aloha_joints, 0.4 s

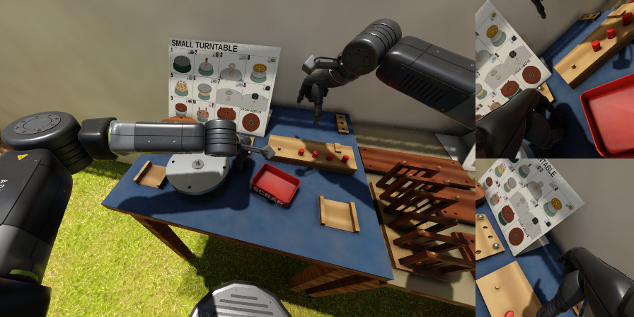R joints 107 37 -87 84 76 -67 33, 641 -154 151, 0 0 -100, 96 29 0, 70, tips 15 -12 123, 15 102 125, 7 44 74, -10 40 66, -22 39 59. L joints 97 30 -96 109 50 -71 74, 523 35 15, 0 0 -100, -97 24 0, 14, tips 14 -27 124, 15 -67 125, 7 -45 63, -10 -43 56, -22 -42 50. Torso joints 185. Base. Head 6 40. Camera 157 8 464, 65 8 -76, 10 -100 -2
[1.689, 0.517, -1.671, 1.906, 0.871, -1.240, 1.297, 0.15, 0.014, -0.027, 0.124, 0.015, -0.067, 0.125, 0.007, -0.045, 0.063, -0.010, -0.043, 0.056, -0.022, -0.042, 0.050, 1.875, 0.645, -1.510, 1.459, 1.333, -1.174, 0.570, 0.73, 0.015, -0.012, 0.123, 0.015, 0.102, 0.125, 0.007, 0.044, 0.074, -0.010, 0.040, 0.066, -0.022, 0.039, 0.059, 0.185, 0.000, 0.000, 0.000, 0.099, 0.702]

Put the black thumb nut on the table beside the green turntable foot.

[1.687, 0.516, -1.674, 1.903, 0.875, -1.240, 1.294, 0.16, 0.014, -0.025, 0.124, 0.015, -0.068, 0.125, 0.007, -0.045, 0.063, -0.011, -0.042, 0.056, -0.022, -0.042, 0.050, 1.875, 0.644, -1.510, 1.459, 1.333, -1.174, 0.570, 0.49, 0.015, 0.006, 0.121, 0.015, 0.090, 0.125, 0.007, 0.044, 0.075, -0.010, 0.041, 0.066, -0.021, 0.039, 0.059, 0.185, 0.000, 0.000, 0.000, 0.100, 0.701]
